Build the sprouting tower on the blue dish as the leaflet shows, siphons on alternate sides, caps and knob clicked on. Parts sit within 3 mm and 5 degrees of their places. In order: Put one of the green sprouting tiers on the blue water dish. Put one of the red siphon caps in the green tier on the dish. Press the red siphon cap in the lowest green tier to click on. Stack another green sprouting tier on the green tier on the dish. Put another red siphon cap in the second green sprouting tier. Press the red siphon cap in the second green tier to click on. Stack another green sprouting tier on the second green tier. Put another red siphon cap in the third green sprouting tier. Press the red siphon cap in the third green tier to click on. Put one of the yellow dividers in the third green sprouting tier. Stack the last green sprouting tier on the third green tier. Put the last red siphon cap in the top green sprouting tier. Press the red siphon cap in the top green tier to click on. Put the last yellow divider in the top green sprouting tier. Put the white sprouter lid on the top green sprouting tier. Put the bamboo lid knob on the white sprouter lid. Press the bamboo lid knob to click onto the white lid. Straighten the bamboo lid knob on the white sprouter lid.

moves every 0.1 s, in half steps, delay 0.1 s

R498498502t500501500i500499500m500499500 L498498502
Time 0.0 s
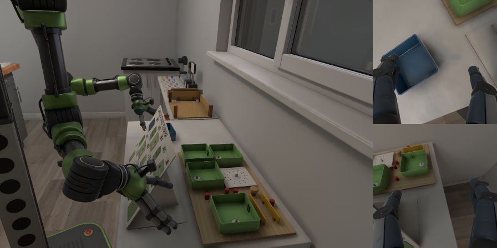C524 R492610379577563507508503400126t500425646i512574647m488574647e405577431 L462627537554584499469519407126t500575645i512426647m488426647e352577537

Rt500509500i500491500m500491500 L483502505500498500500
Rt500512500i500488500m500488500 L461506513500494502500
Rt500511500i500489500m500489500 L430512523502490502500
R496496499t500510499i500490499m500490499 L406518533502486502500
Rt500511500i500489500m500489500 L391522538502484502500
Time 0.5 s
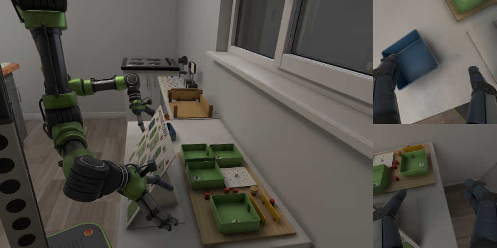C524 R492610379577563507507503400108t500436646i512562647m488562647e405577431 L457628538553585500471519406126t500575645i512426647m488426647e348578537

Rt500511500i500489500m500489500 L386526542500484502500
Rt500512500i500488500m500488500 L384530541500484502500
Rt500511500i500489500m500489500 L387532540500484500500
Rt500511500i500489500m500489500 L385536537500484500500
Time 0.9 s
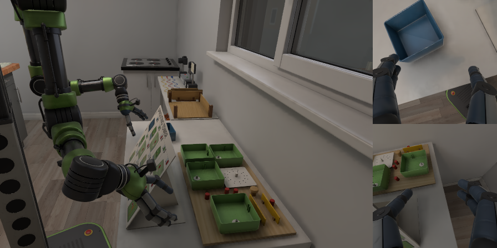C524 R492610379577563507507503400082t500450646i512549647m488549647e405577431 L440632545552585505479519404126t500575645i512426647m488426647e333578533

Rt500511500i500488500m500488500 L385536535500484498500
Rt500512500i500488500m500488500 L385536535500484498500
Rt500512500i500488500m500488500 L386534531500484498500
Rt500512500i500488500m500488500 L397530527500488498500
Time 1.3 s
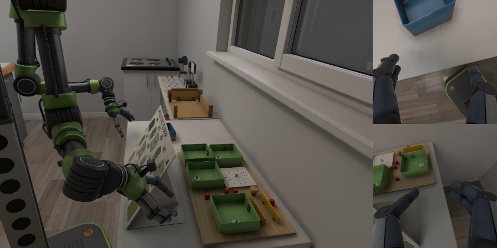C524 R492610379577563508507503400055t500463646i512535647m488535647e405577431 L422637551552585509487519403126t500575645i512426647m488426647e318577526

Rt500513500i500487500m500487500 L415522520500490498500
Ri500491500m500491500 L441514513
Rt500509497i500493498m500493498
Rt500504500i500496500m500496500
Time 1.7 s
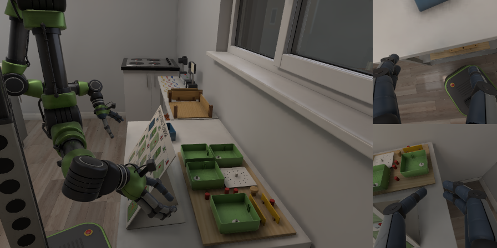C524 R492610379577563508507503400026t500478646i512521647m488521647e405577431 L408641554553584512493518402126t500575645i512426647m488426647e311574517

Rt500508497i500494498m500494498
Rt500515494i500488496m500488496 L498500502
Rt500502500i500498500m500498500
Rt500504499i500496499m500496499
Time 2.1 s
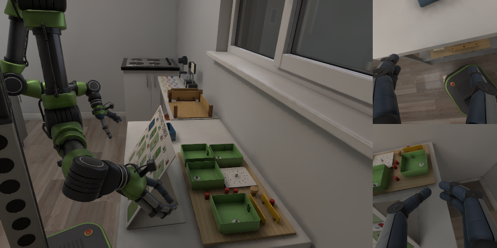C524 R492610379577563507507503400009t500488643i512514645m488514645e405577431 L406642555552584513494519402126t500575645i512426647m488426647e310573516

Rt500491504i500505503m500505503
R496498501 L496500501
hold
hold
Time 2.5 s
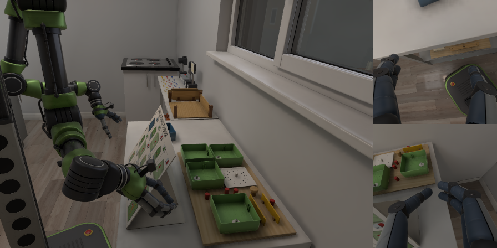C524 R492610379577563507507503400012t500485644i512514646m488514646e405577431 L406642555552584513494519402126t500575645i512426647m488426647e310573516

Ri500501500m500501500
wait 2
R498496502 L498498502
R498488502e500490500 L498488502e498490500
R498476502e500478500 L498476502e498478500
R498468502e500468500 L500470502e500468500
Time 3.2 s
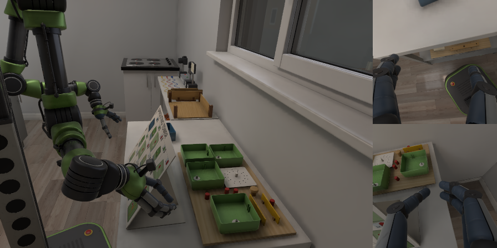C524 R492610379577563508507503400017t500482645i512516647m488516647e405577431 L406641555552584513494519402126t500575645i512426647m488426647e310573515

R498472500e500472500 L500474502e500472500
hold
hold
hold
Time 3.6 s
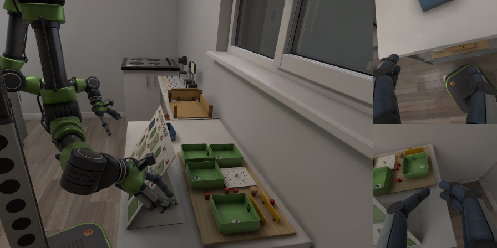C524 R492605379577563507507503400017t500482645i512516647m488516647e405573431 L406637555552584513494519402126t500575645i512426647m488426647e310569515

R500498502 L498500500
B501495500
B505484500
B508472500
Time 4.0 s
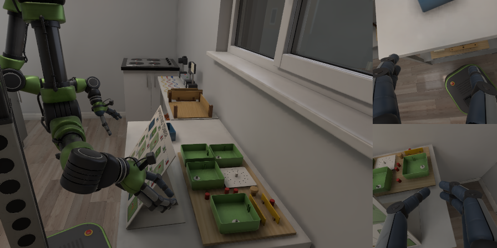C524 R492605379577563507507502400017t500482645i512516647m488516647e405573430 L406637554553584513494519402126t500575645i512426647m488426647e310569515

B510468500
B507475500
hold
hold
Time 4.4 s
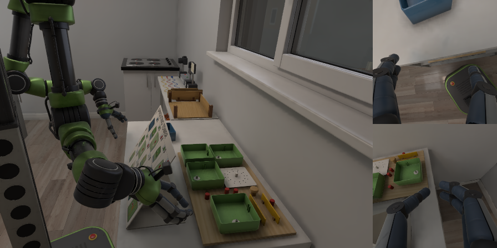C524 R503606370577564508507503400017t500482645i512516647m488516647e414573423 L417637546552584513494519402126t500575645i512426647m488426647e319568508

hold
hold
hold
L507498493502500500500
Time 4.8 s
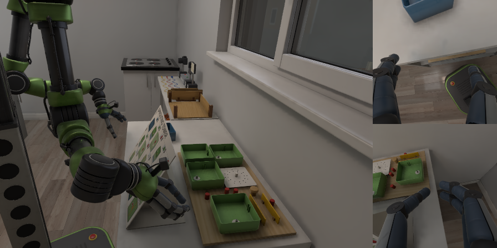C524 R500604373577563507507502400017t500482645i512516647m488516647e414573424 L414637548553584512494518402126t500575645i512426647m488426647e320568507

hold
hold
hold
hold
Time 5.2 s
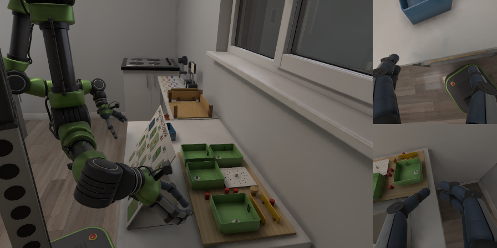C524 R502606371577563508507503400017t500482645i512516647m488516647e414573423 L416637546552584513494519402126t500575645i512426647m488426647e319568508

hold
hold
hold
R504500501489500502500
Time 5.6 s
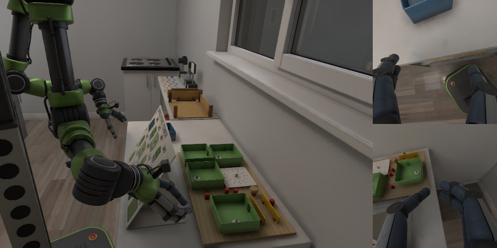C524 R501605372577563507507503400017t500482645i512516647m488516647e414573423 L415637547553584513494519402126t500575645i512426647m488426647e319568507

R510504502478500506500
R525512509467500512500
R539522511464498518500
R554530516469500525500
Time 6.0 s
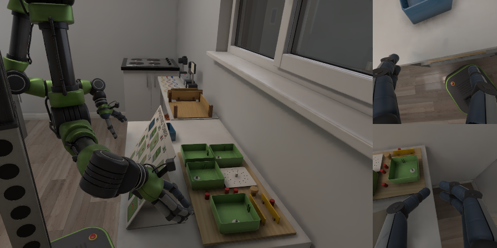C524 R504606372575567500508492401017t500482645i512516647m488516647e414573424 L416637547552584513494519402126t500575645i512426647m488426647e319568507

R566538517478500532500
R581548522485500538500
R595554526489500539500
R605556538495500538500
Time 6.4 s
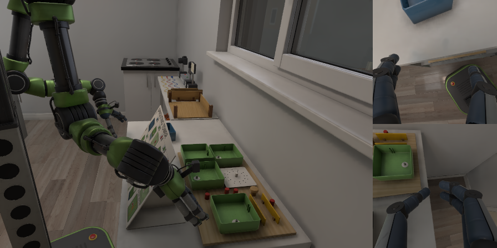C524 R514613374562578491511481402017t500482645i512516647m488516647e419572423 L415637547553584513494519402126t500575645i512426647m488426647e319568507

R607552549501502537500
R601538566512500535500 L498500502
R591522578521500530500
R577512578526498525500
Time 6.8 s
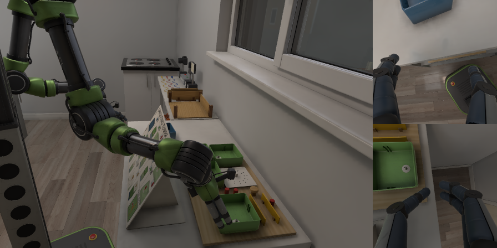C524 R531622382545589492514485402017t500482645i512516647m488516647e434568417 L416637547552584513494519402126t500575645i512426647m488426647e319568507

R560508568527498517500
R538504546520498510500
hold
hold
